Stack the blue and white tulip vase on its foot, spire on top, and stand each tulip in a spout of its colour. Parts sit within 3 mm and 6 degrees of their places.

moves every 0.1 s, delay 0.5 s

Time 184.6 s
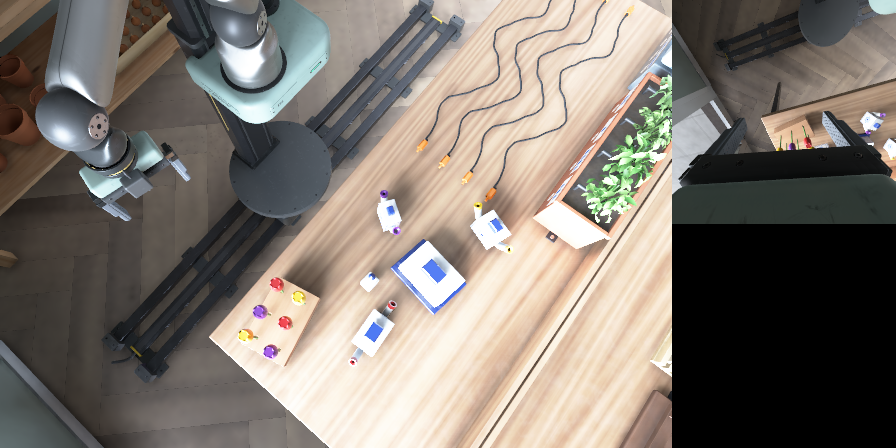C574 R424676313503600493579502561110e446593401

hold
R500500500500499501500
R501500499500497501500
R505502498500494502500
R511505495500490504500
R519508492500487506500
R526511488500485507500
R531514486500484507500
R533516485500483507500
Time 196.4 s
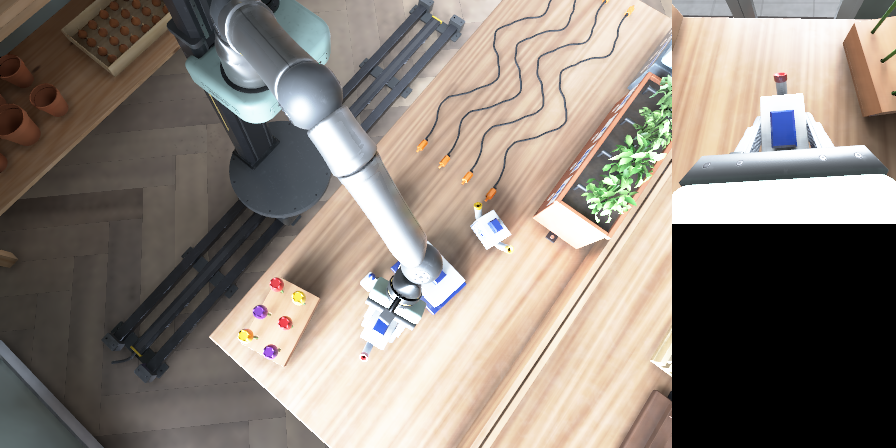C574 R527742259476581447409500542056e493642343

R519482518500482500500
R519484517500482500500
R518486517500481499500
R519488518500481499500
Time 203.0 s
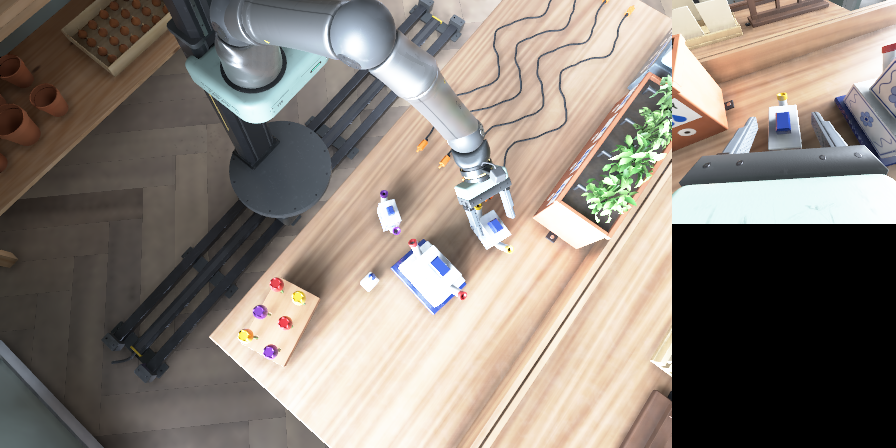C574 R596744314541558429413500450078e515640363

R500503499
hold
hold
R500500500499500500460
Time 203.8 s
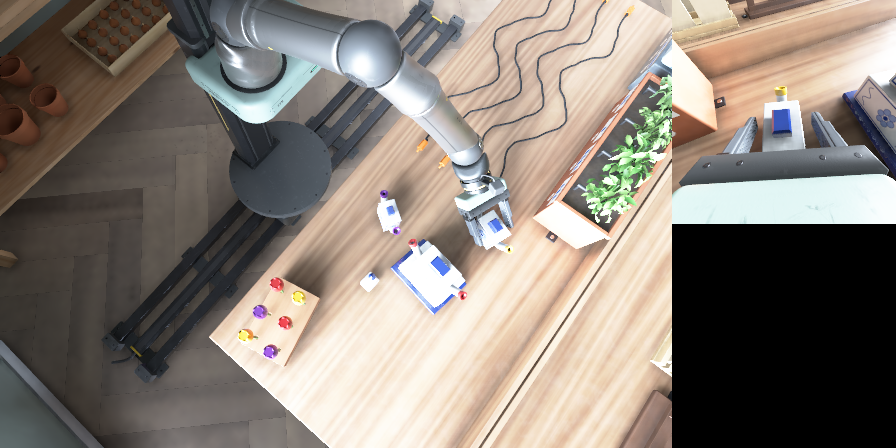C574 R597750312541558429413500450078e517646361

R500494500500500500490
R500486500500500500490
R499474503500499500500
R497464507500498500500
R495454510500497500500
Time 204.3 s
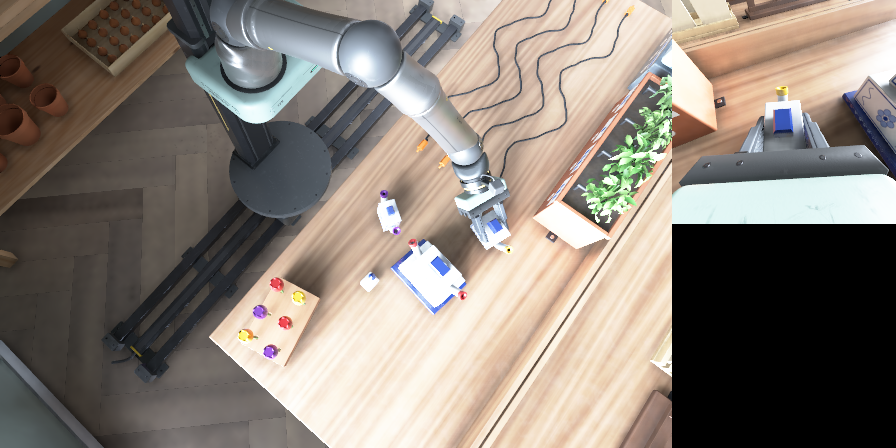C574 R598750312541557429413500450048e517646361

R493449512500495500500
R493447513500494500500
R494447513500494500500
R495452512500494500500
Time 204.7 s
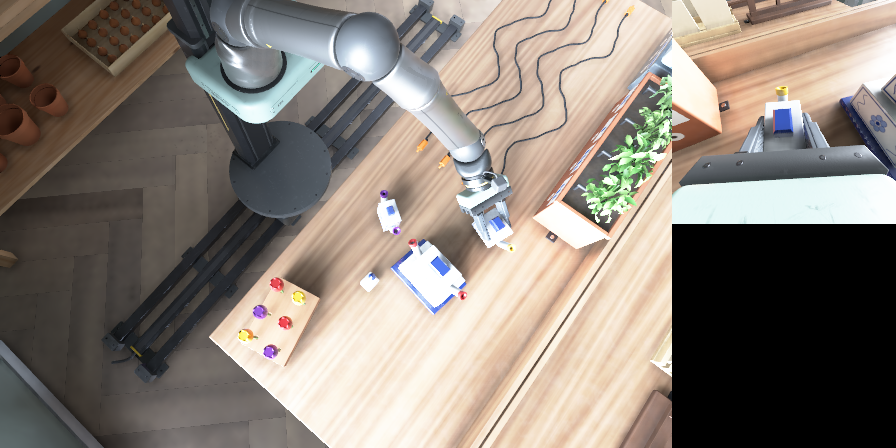C574 R597742313542557429414500449048e513638363

R496460510500495500500
R497473507500496500500
R499483504
R499492501
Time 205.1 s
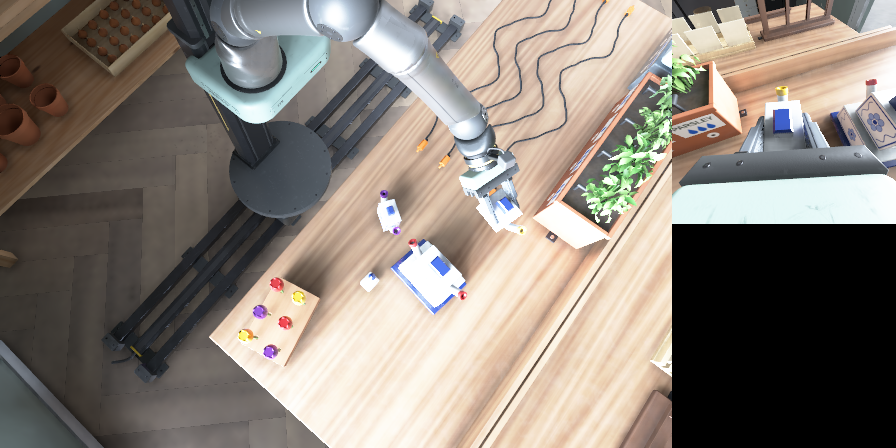C574 R594716319548557433419500442048e502620371

hold
hold
hold
hold
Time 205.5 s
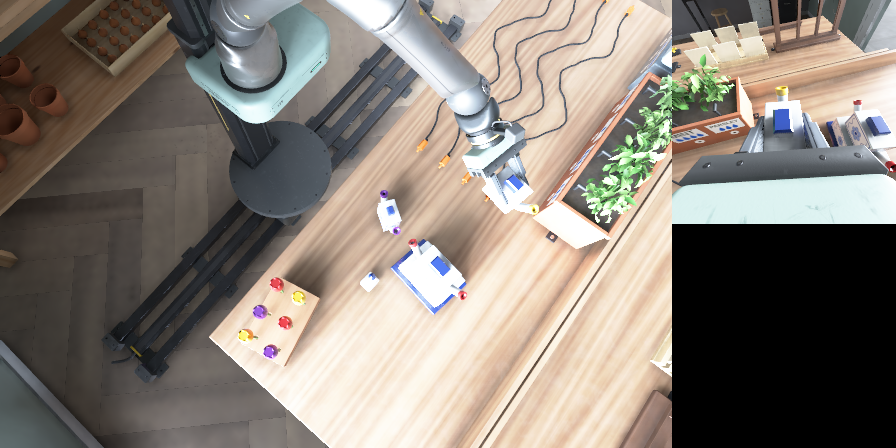C574 R593703322552558436422500437048e494612377

B500497500
B500487500
B500472500
B500459500
R499499499500499499500 B501449500
B501443500
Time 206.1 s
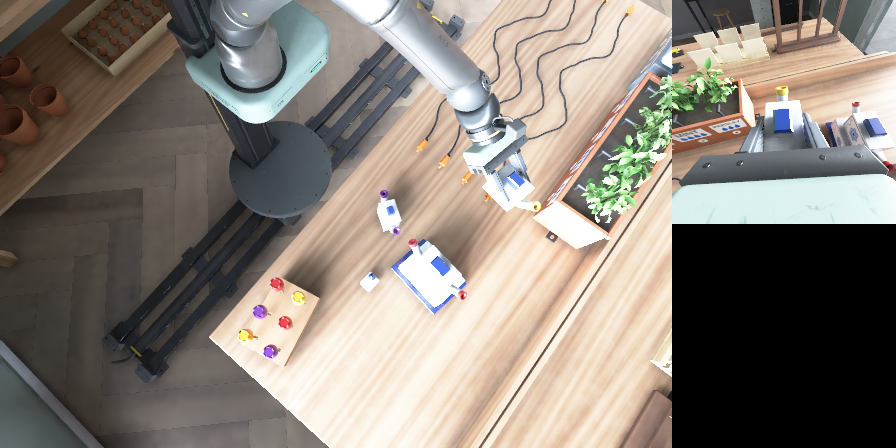C574 R593703322551557436422500437048e494612377

R500500499500500500500 B500441500
B500443500
B500449500
B500458500
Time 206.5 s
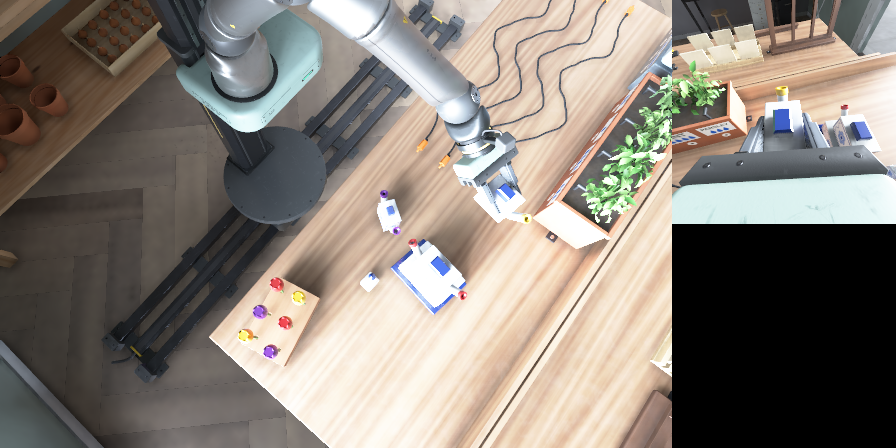C574 R582703310552557437423500437048e483612364

R500499501 B500470500
B500484500
hold
hold
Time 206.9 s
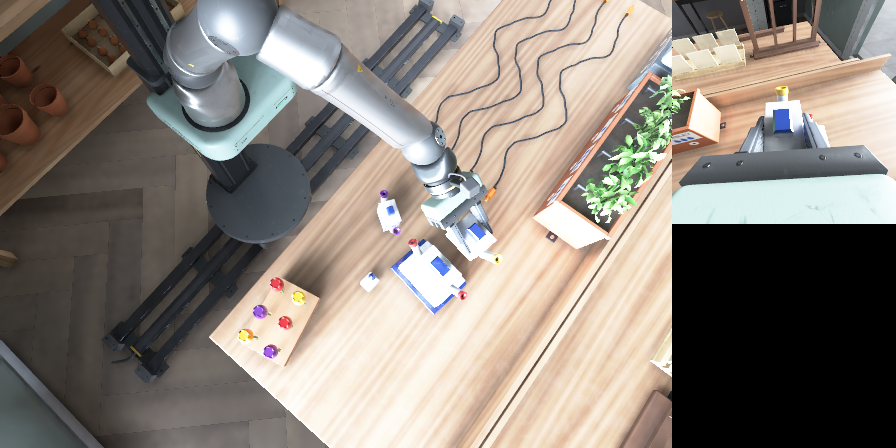C574 R567703292552557437423500437048e467612344

hold
hold
hold
hold
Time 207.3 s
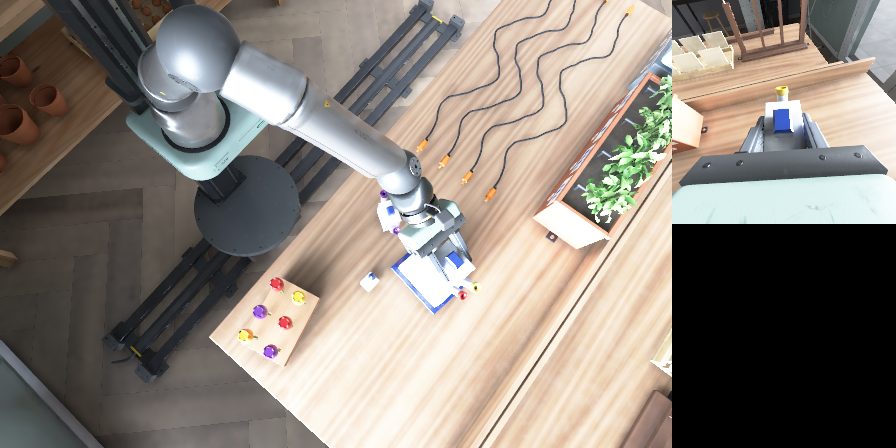C574 R560703283552557437423500437048e461612337

R499503501
R499508502
R499513504501499500500
R499515505
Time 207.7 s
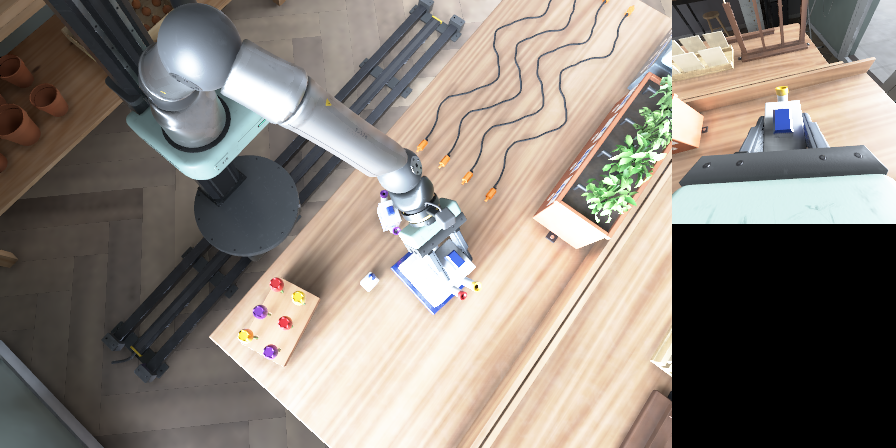C574 R560703284552557437423500437048e462612338

R499512504500499500500
R500509503499499500500
R500505502
hold
hold
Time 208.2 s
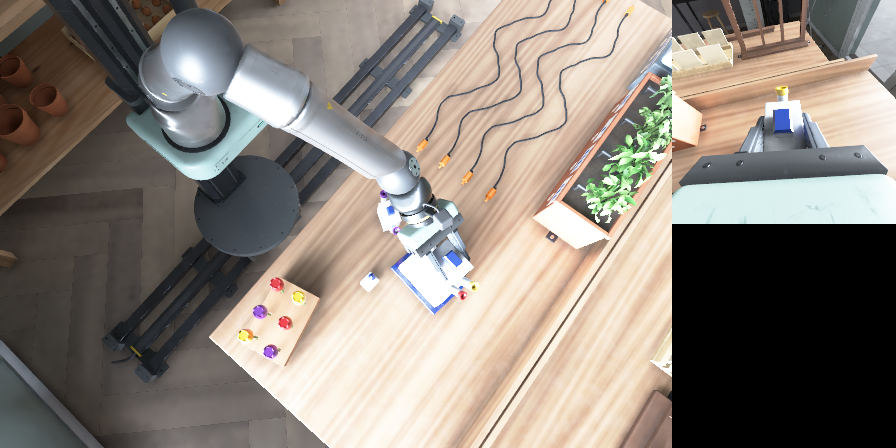C574 R560708285552558438423500436048e463614336

hold
R501503500
R501507500
R501509499
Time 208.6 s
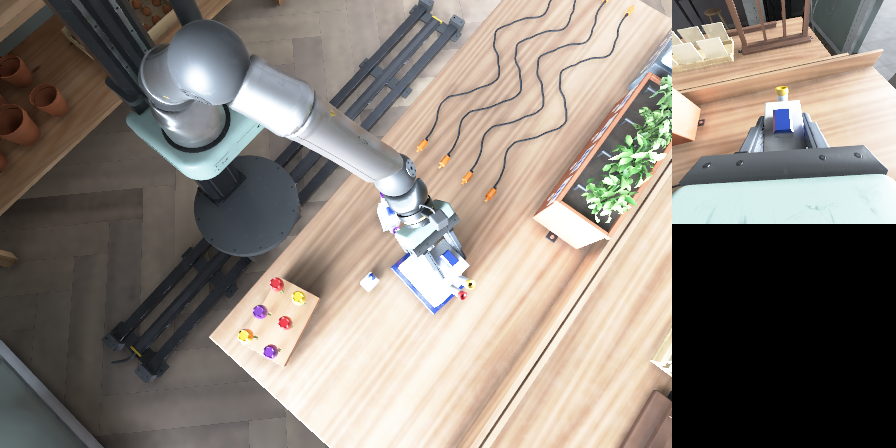C574 R560711286553557438424500435048e464615335

R501509499499499500500
R501510500
R500510501
R499508500
R500506500
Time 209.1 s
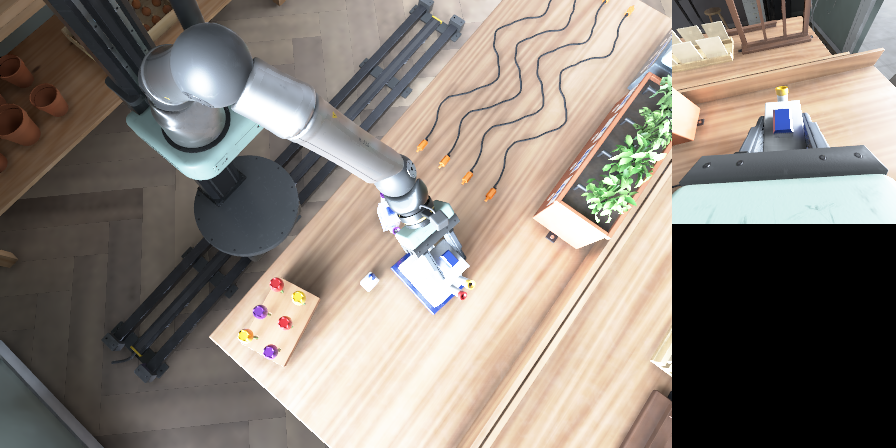C574 R560713286553557438424500435048e465617333

R500503500
hold
hold
R500500500500500500518
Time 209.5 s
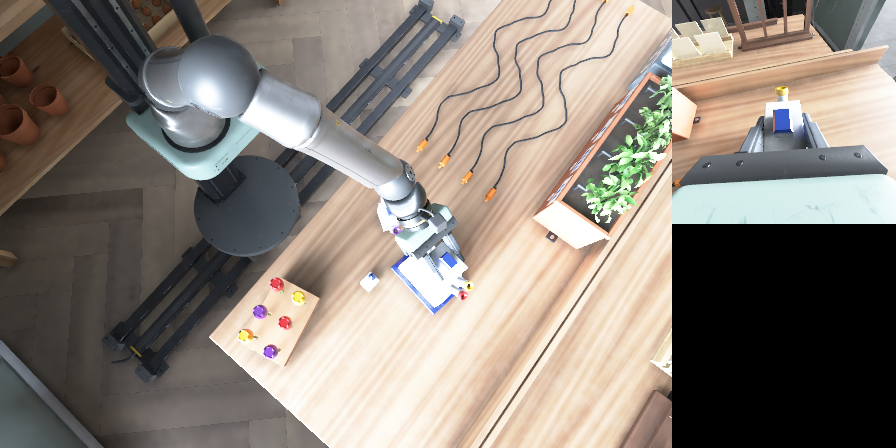C574 R560718286554557438424499434048e467619331

hold
hold
hold
R499499501
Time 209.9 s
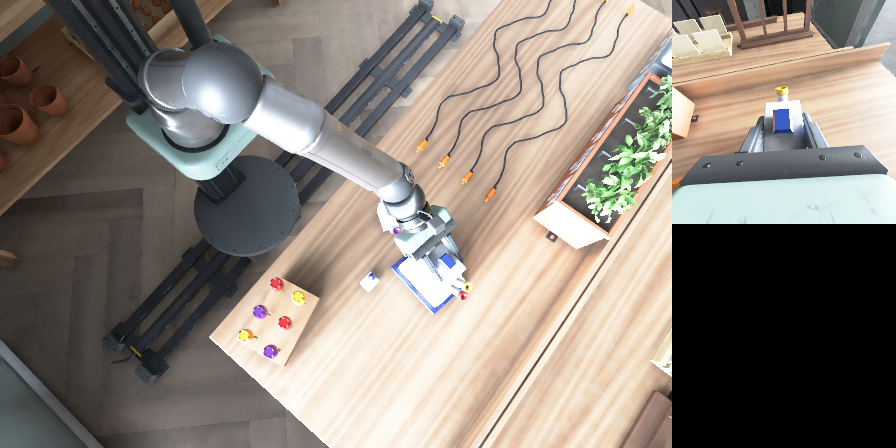C574 R561719285554557438424499434048e467620331

R498495502
R497491503
R496484504
R494480507
R491483510500501500500
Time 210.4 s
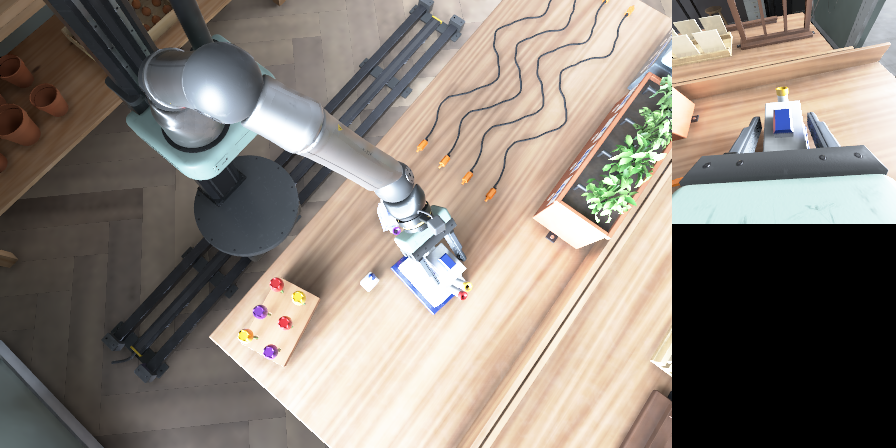C574 R561719285554557438424499434066e467620331

R488489514501503500500
R482494523501505500500
R476498531501507500505
R474507535502510501500
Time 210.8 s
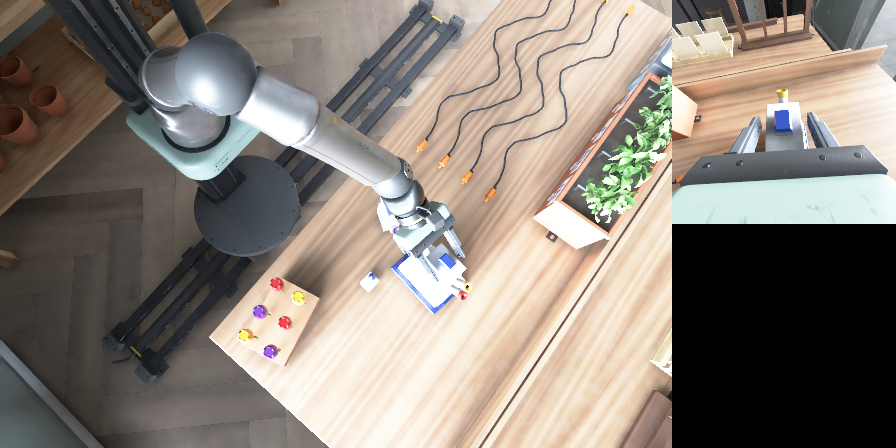C574 R559713287554557438424499434066e464615334

R475517536503512501500
R478525536503513502500
R481530535502513502500
R484532535502513502500
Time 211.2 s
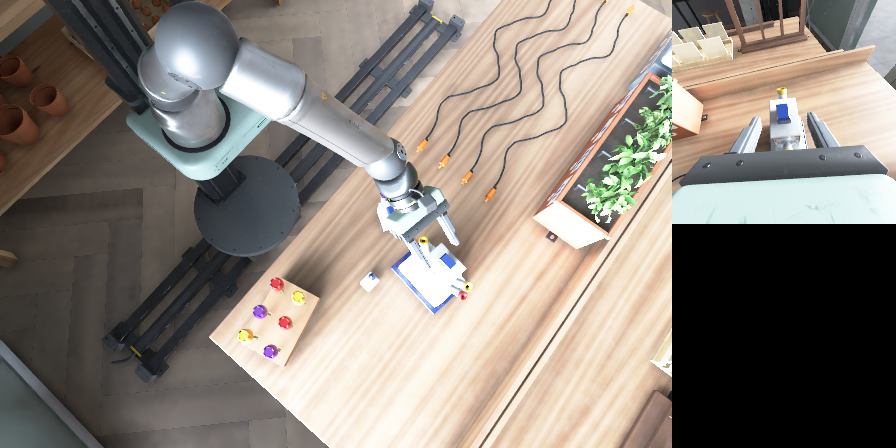C574 R552709296550557435421500439066e460609341

R485532533503512501500
R487529529503510501500
R489524524502508501500
R493516516501505501500
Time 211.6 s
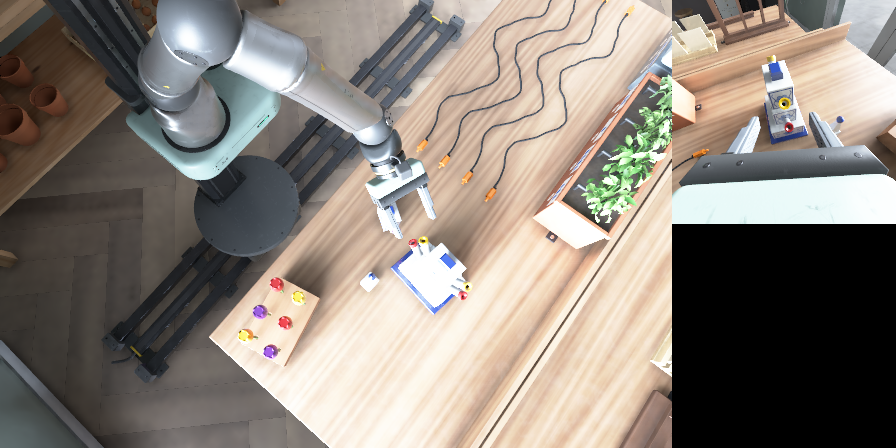C574 R542717312537561430411501454071e466611346

R496509508501503501500
R498504503
hold
hold
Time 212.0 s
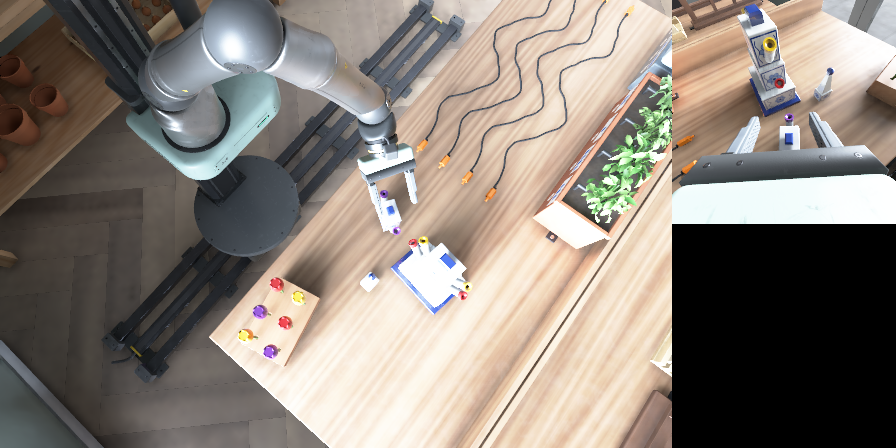C574 R535730326524564427405501470071e477618347

R500500500
hold
hold
hold
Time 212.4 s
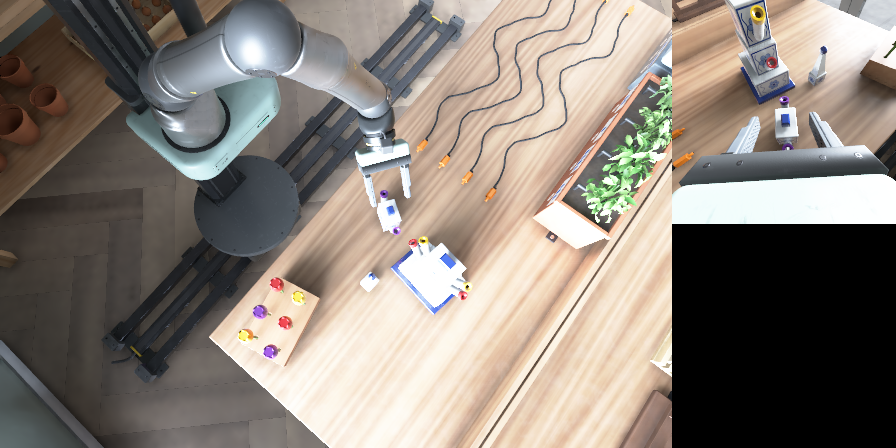C574 R534734329521565427404500473071e479620348

R501500500
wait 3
R500505498
R500510495499500500500
R501518491
R502523488
R503524489
R502521491500499500500
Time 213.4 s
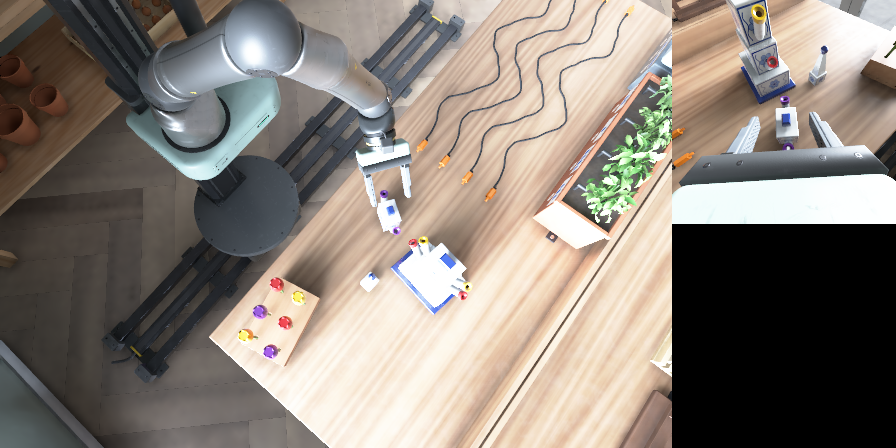C574 R534736329521565427404500473071e480620348

R502515493
R502511494
R501508497
R501505499
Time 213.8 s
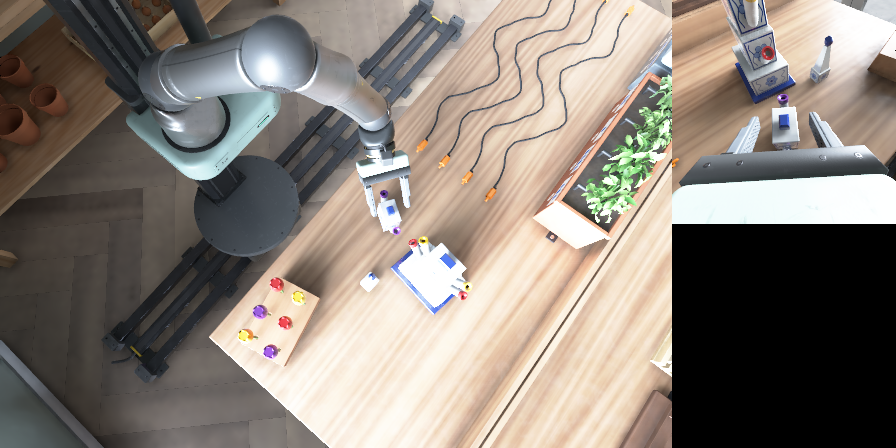C574 R535744324520564426404500474071e485627344

R500503499
hold
hold
R500499500500500500460
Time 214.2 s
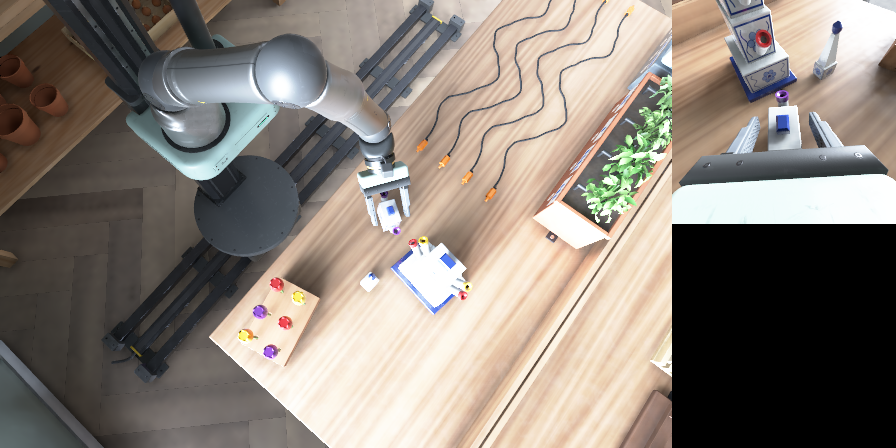C574 R536750322521564426404500473071e488632342

R500500500500500500460
R500500500500500500460
R500500500500500500461
R500499500
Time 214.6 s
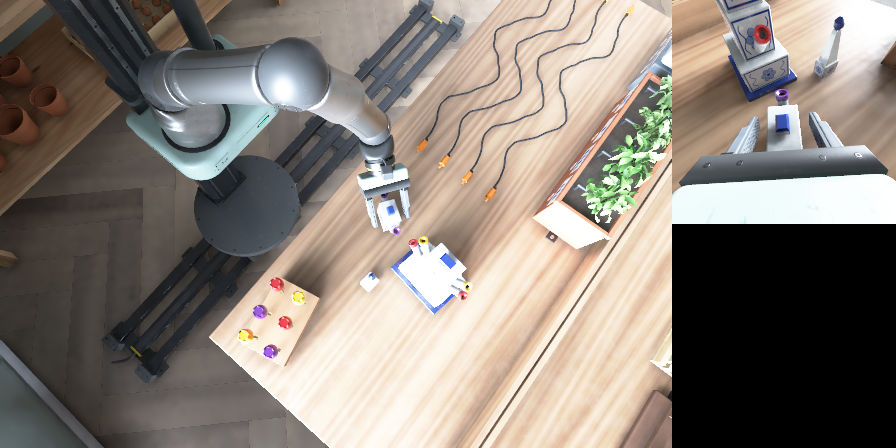C574 R536750322521564426404500473071e488632342

R500494500
R500487500
R502476499500499500500
R505464498500498500500
R508454496500496499500
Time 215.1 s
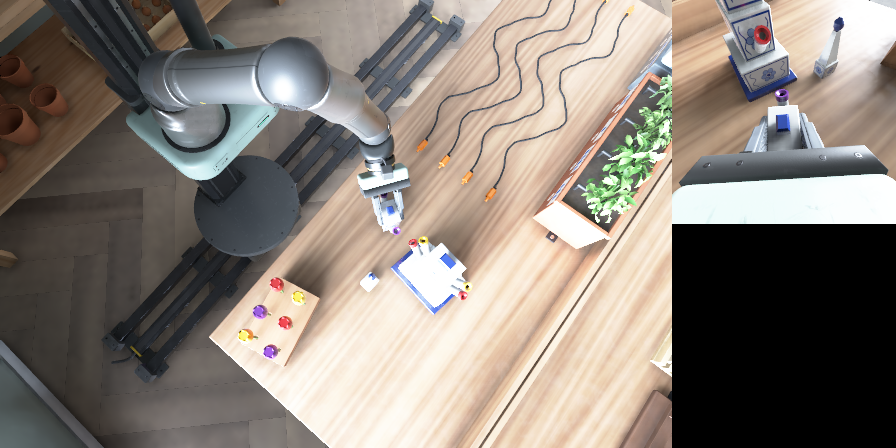C574 R536750321521564426404500473040e488632342

R509449495499494499500
R509447493499493500500
R510447492500493500500
R512448488500492500500
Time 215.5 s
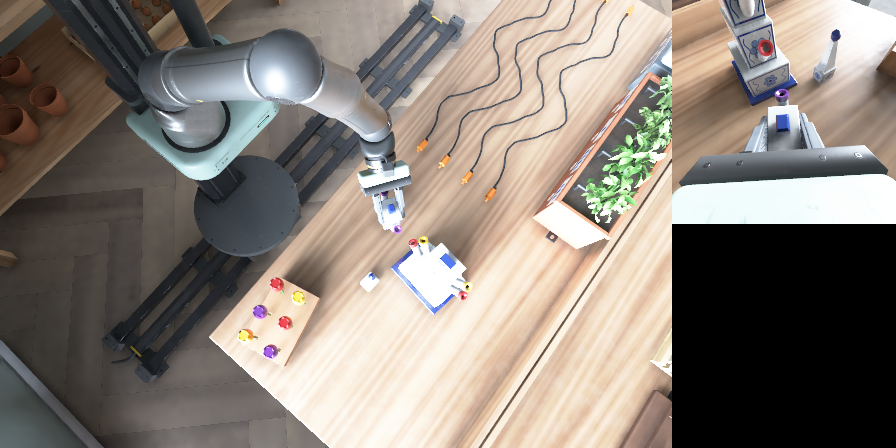C574 R537740321522564427404500471040e482624344

R514450484500490500500
R516456475500489500500
R519464467500489500500
R523477459499490500500e492502484
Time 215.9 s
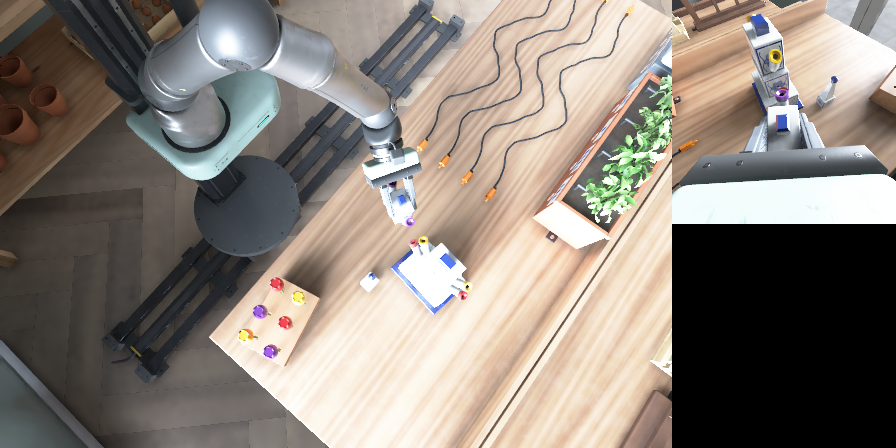C574 R540720319529564429407500463040e466609349

R525488456499491500500
R523497459500492500500
R519501466500494500500
R513503476500496500500
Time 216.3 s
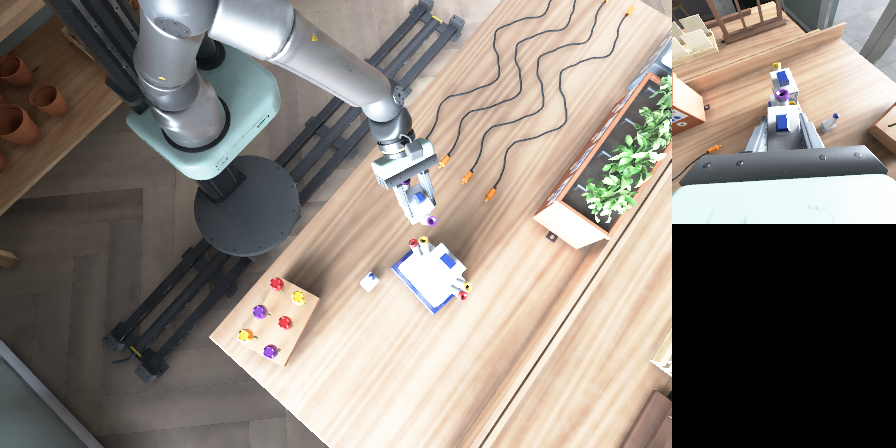C574 R548697307541564435415500447040e454603351

R507504486500497500500
R503502494
R501501499
hold
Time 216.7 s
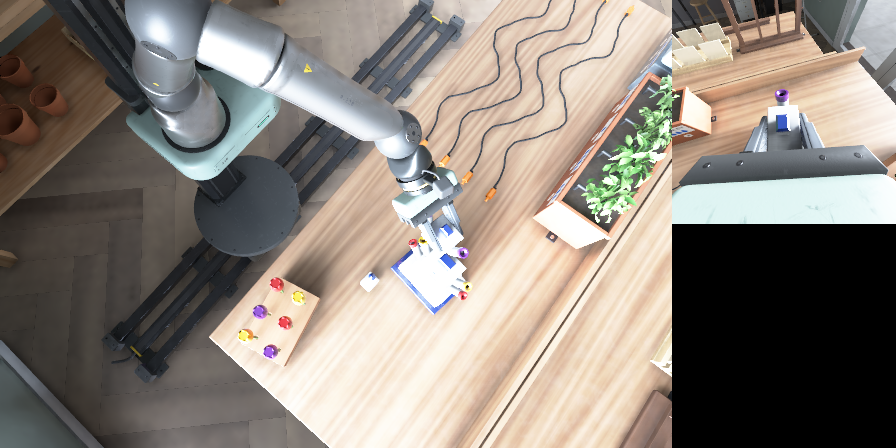C574 R558695289548564440422500437040e456607341

hold
R501504501500500499500
R502508501
R501510501
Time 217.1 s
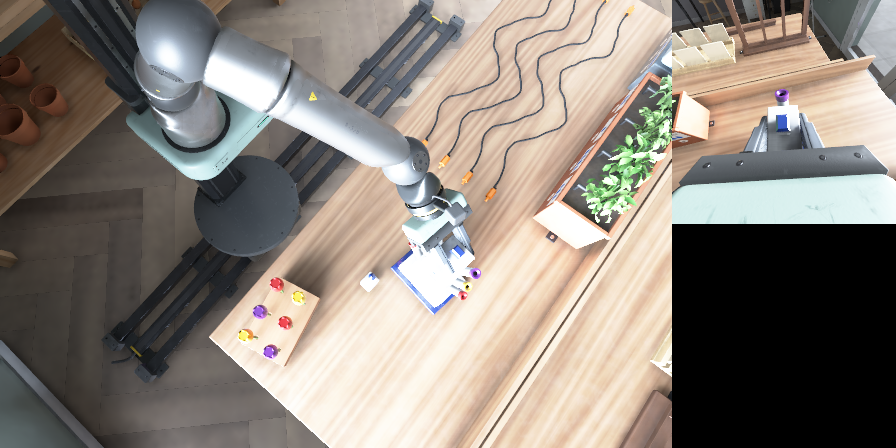C574 R560696285549564441424500435040e457609339

R500510500500499499500
R500510500
R500510500500500500500
R500509501
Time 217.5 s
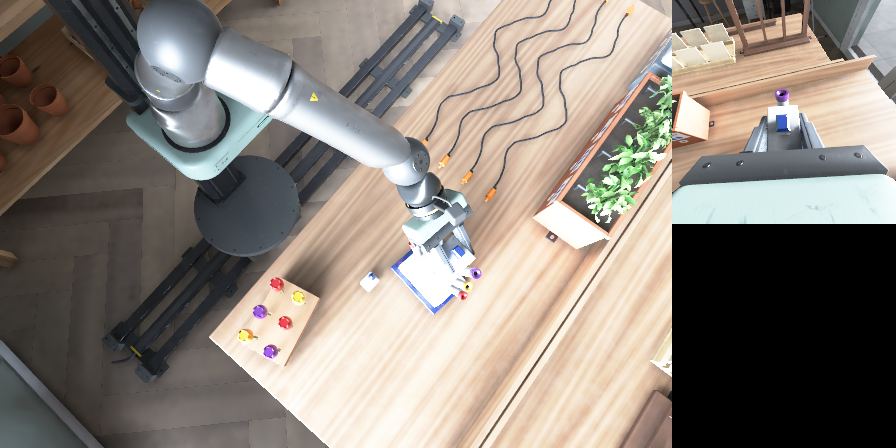C574 R560698286550564441424500435040e458610338

R500507501
hold
R500502500
hold
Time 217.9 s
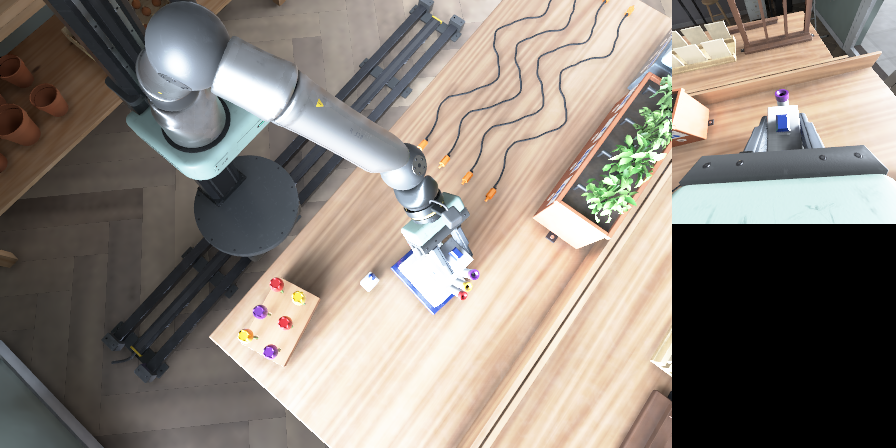C574 R560702286551563442424501435040e459611337

hold
R500502500500500500519
hold
hold
hold
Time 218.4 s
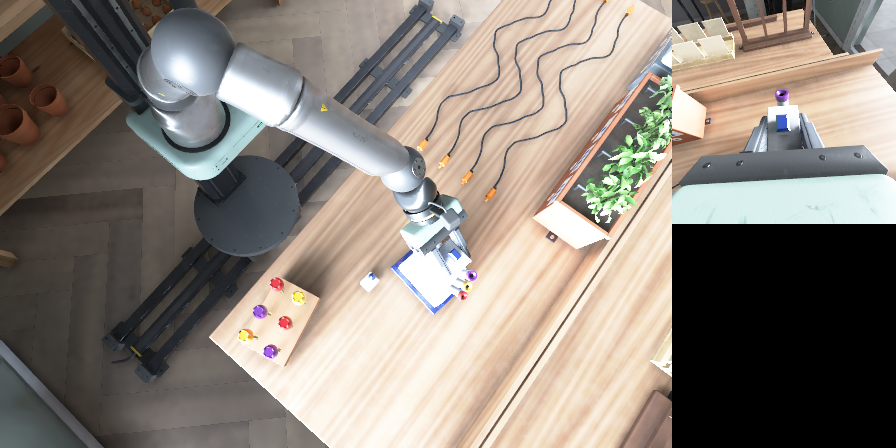C574 R560704286551563442424500435040e460612336

R499497501
R498493502
R497487504
R495480506
